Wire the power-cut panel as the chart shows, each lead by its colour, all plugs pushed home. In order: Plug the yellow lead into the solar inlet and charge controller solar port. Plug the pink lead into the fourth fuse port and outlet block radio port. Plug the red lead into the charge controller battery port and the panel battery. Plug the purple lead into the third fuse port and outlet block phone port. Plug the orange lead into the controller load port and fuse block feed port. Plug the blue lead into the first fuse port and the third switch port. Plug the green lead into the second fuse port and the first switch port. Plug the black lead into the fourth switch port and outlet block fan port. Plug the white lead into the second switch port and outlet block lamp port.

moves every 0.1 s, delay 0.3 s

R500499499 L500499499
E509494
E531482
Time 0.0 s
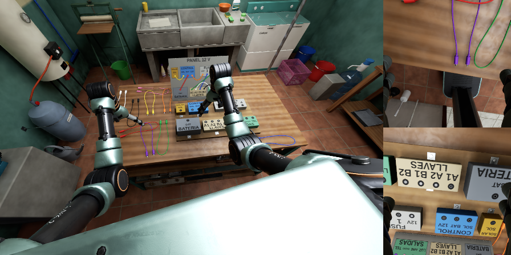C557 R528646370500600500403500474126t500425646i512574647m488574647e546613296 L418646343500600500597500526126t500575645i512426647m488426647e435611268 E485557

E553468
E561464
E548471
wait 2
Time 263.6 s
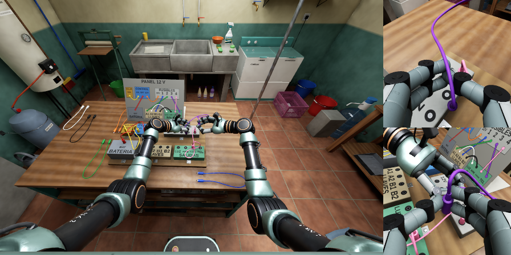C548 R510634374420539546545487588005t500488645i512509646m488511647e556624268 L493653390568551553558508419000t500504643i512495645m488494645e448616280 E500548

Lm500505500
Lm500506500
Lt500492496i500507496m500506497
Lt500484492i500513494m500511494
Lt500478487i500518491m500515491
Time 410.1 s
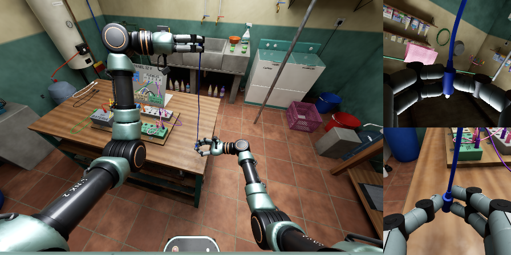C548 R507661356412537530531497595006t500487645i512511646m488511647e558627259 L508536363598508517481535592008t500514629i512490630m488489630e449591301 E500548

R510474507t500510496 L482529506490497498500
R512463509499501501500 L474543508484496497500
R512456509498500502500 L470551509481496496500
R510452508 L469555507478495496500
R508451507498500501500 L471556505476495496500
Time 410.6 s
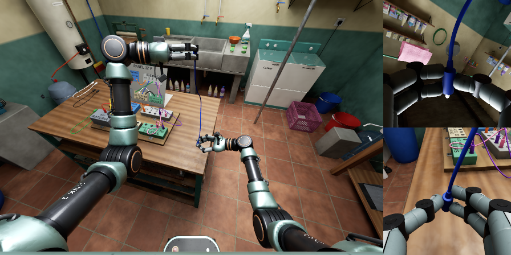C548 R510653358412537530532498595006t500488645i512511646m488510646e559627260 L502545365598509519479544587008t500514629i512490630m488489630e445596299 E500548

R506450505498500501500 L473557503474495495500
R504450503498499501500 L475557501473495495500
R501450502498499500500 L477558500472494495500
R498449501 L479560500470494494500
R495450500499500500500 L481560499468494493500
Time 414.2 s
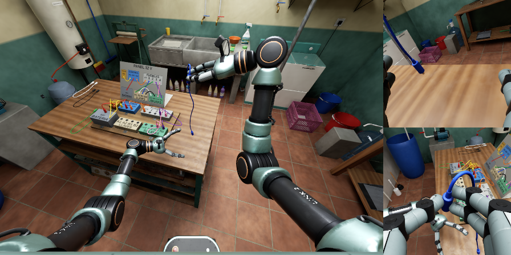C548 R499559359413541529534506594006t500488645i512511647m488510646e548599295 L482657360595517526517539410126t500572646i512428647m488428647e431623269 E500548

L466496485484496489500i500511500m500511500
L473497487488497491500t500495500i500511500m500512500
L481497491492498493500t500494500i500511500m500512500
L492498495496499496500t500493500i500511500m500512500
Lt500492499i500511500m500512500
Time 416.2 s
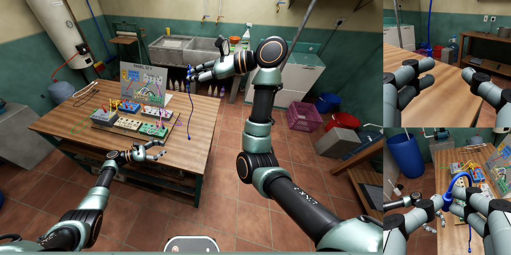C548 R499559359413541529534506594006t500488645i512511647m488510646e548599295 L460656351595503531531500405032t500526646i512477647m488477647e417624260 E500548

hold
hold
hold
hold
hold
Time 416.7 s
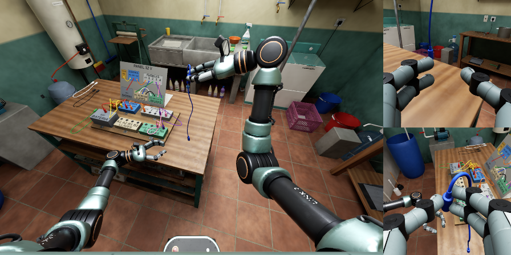C548 R499559359413541529534506594006t500488645i512511647m488510646e548599295 L460656351595503531531500405032t500525646i512476647m488476647e417624260 E500548

hold
hold
hold
hold
hold
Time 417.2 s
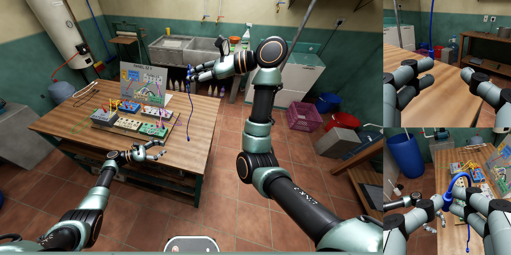C548 R499559359413541529534506594006t500488645i512511647m488510646e548599295 L460656351595503531531500405032t500525646i512476647m488476647e417624260 E500548

hold
hold
hold
hold
hold
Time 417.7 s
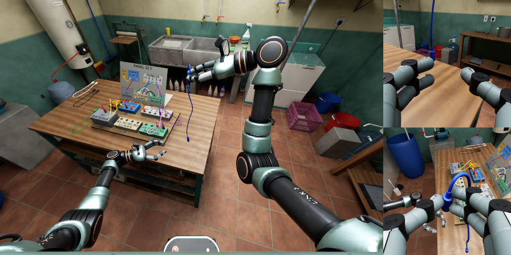C548 R499559359413541529534506594006t500488645i512511647m488510646e548599295 L460656351595503531531500405032t500525646i512476647m488476647e417624260 E500548

hold
hold
hold
hold
hold
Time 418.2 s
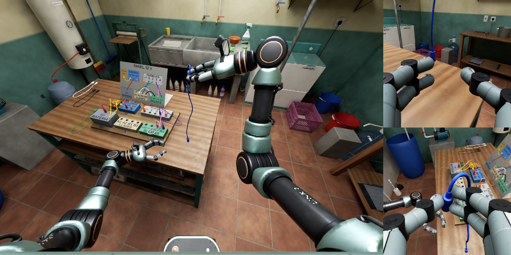C548 R499559359413541529534506594006t500488645i512511647m488510646e548599295 L460656351595503531531500405032t500525646i512476647m488476647e417624260 E500548

L510502505498498502500
L521505513496496504500
L531507520496494505500
L537508524496493505500
L541508526496494504500
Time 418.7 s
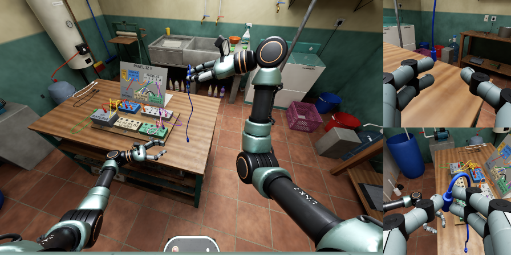C548 R499559359414541529534506594006t500488645i512511647m488510646e549599295 L463657353594506532532499405032t500525646i512476647m488476647e421625261 E500548

L541506525497494504500
L532504518498496503500
L522502510499498502500
L512500504
hold
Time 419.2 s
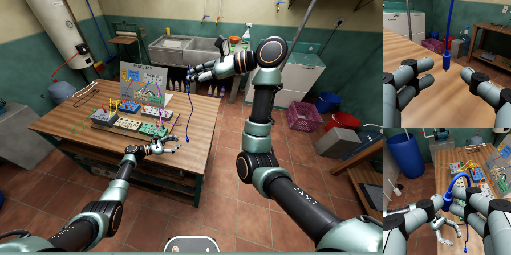C548 R499559359414541529534506594006t500488645i512511647m488510646e548599295 L480661365590514541542495409032t500525646i512476647m488476647e432624267 E500548

hold
hold
hold
hold
hold
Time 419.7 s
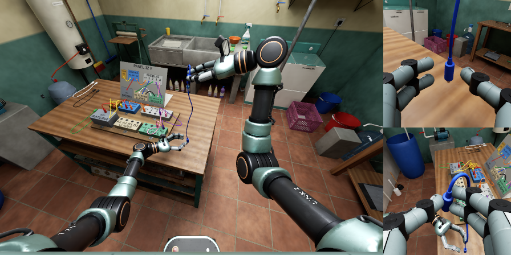C548 R499559359413541529534506594006t500488645i512511647m488510646e548599295 L486662368589516542543495410032t500525646i512476647m488476647e436623269 E500548

hold
hold
hold
L502497499495501508500
L505496499491501514500i500501500m500501500
L510497502494501511500t500496499i500503499m500503499
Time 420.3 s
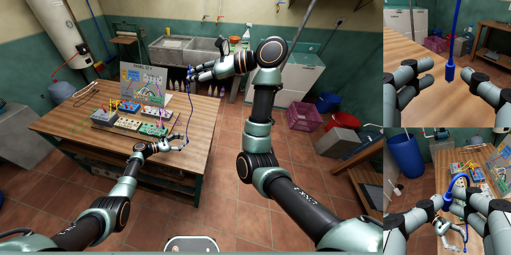C548 R499559359413541529534506594006t500488645i512511647m488510646e548599295 L486662368589516542543495410032t500525646i512476647m488476647e436623269 E500548

L513501504t500497500i500504500m500504500
L509502504500500501500t500495500i500505500m500505500
Lt500496500i500504500m500504500
Lt500496500i500505500m500505500
Lt500495500i500505500m500505500
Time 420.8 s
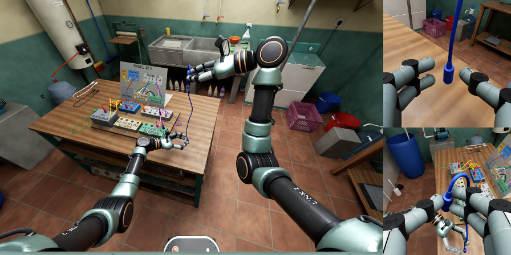C548 R499559359413541529534506594006t500488645i512511647m488510646e548599296 L490662370586532539543494410028t500523645i512478646m488478646e439623269 E500548

Li500505500m500505500
Lt500496500i500505500m500505500
Lt500495500i500505500m500505500
Li500505500m500505500
Lt500495500i500505500m500505500
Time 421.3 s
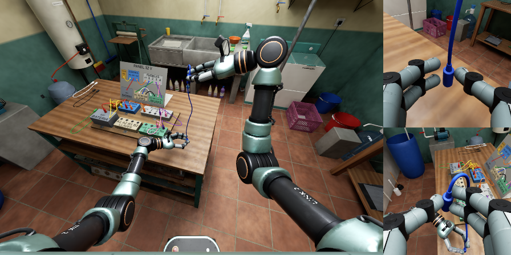C548 R499559359413541529534506594006t500488645i512511647m488510646e548599295 L491663370586532539543494410014t500516645i512485647m488486647e439623270 E500548

Lt500499500i500501500m500501500
Lt500495498i500503498m500504498
Lt500491496i500506497m500507497
Lt500488495i500508497m500509496
Lt500488495i500509497m500510496
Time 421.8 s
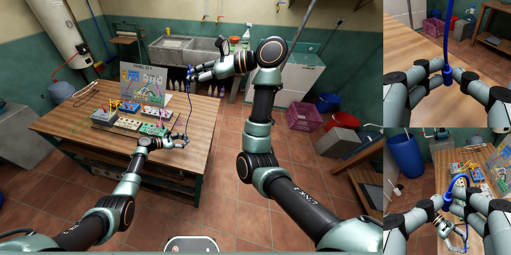C548 R499559359413541529534506594006t500488645i512511647m488510646e548599295 L491663370586532539543494410008t500514646i512489647m488488648e439623270 E500548

hold
hold
R506509508t500515493i500489495m500488495 L498486503t500484493i500512495m500513495
R513520520500500499500t500518492i500486494m500485494 L496472507t500481490i500514493m500515493
R519531531500503499500t500518491 L496458511501502500500
R522537536500507500500 L498451513502503500500i500515493m500516493
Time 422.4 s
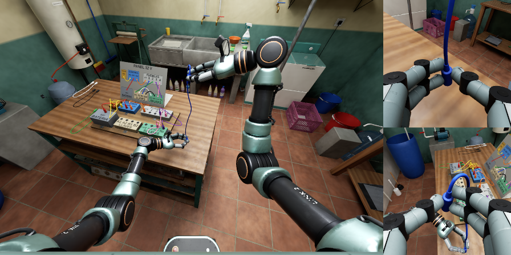C548 R499559359413541529534506594006t500488645i512511647m488510646e549600295 L490662370586532539543494410006t500513645i512490647m488489647e439623270 E500548

R522542538500511499500m500485493 L500446513502503501500i500514494
R521544537501514498500 L503444511502503503500
R518545535503518497500 L507444509503504504500
R516547534504521496500 L510445508504505504500
R515547533506525494500 L513445508504506505500
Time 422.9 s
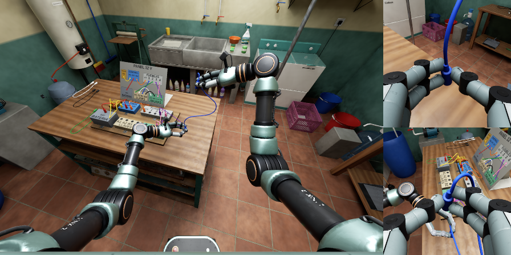C548 R508576375417542536542506590004t500489645i512511646m488509647e556603293 L489641376587532537540496409005t500512645i512490646m488490647e438620274 E500548

R515545530507528492500 L514448507505505506500
R512533520508525493500 L513458505504504505500
R508518510507519495500 L510470502503503504500
R504505503505510497500 L505485500
hold
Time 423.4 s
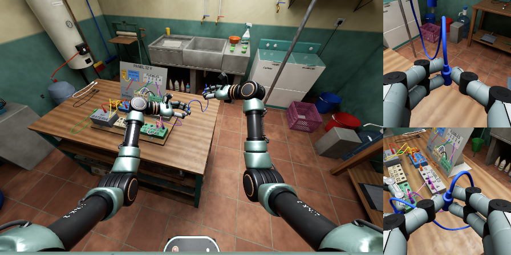C548 R518601395441544567573495568004t500489645i512511646m488509646e553612284 L494613381587537532533506406005t500512645i512490646m488490647e442612285 E500548

R500499499
hold
hold
hold
hold
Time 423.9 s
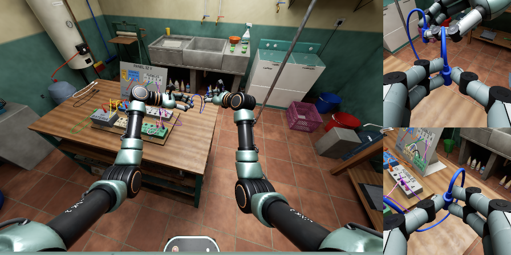C548 R521606398456542579583487553004t500489645i512511646m488508646e547615279 L497606382586540531530509405005t500512645i512490646m488490647e444609288 E500548

R500498498
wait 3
B501503499
B502509498
B503516496
B504523494
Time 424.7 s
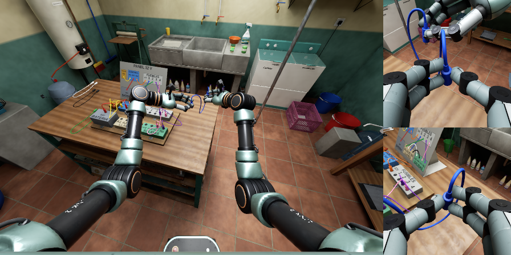C548 R521606398456542579584487553004t500489645i512511646m488508646e547615279 L497606382587540531530509405005t500512645i512490646m488490647e444609288 E500548

B506531493
B508538491
B509543490
B510548489
B511553487
